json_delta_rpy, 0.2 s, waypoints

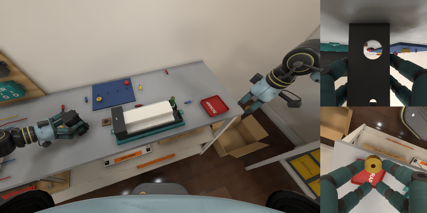R 416 -328 952, 9 7 -99, -64 77 0, 21, tips 19 -19 131, 19 18 131, -19 11 129, -19 -10 129. L 391 354 859, 58 -69 -43, 77 64 0, 33, tips 19 23 131, 19 -26 131, -19 -25 131, -19 24 131. Base. Head 0 55. Camera 124 0 1360, 57 0 -82, 0 -100 0

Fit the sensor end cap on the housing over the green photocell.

{"right": {"position": {"x": -0.4, "y": 0.1, "z": 0.3}, "rotation": {"roll": -0.1, "pitch": 0.5, "yaw": -0.4}, "grip": 0.05, "thumb": {"thumb_x": 0.0, "thumb_y": 5.1, "thumb_z": -1.6}, "index": {"index_x": 0.0, "index_y": -6.9, "index_z": -2.4}, "middle": {"middle_x": 0.0, "middle_y": -0.2, "middle_z": -0.4}, "ring": {"ring_x": 0.0, "ring_y": -0.9, "ring_z": 0.3}}, "left": {"position": {"x": 15.0, "y": 0.0, "z": 30.0}, "rotation": {"roll": 10.6, "pitch": 8.4, "yaw": -1.7}, "grip": 0.16, "thumb": {"thumb_x": 0.0, "thumb_y": -15.1, "thumb_z": -4.6}, "index": {"index_x": 0.0, "index_y": 22.9, "index_z": -7.7}, "middle": {"middle_x": 0.0, "middle_y": 23.0, "middle_z": -7.8}, "ring": {"ring_x": 0.0, "ring_y": -21.0, "ring_z": -7.0}}, "base": {"forward": -0.1, "left": -0.2, "turn_left": -0.1}, "head": {"pan": 0.2, "tilt": -0.1}}
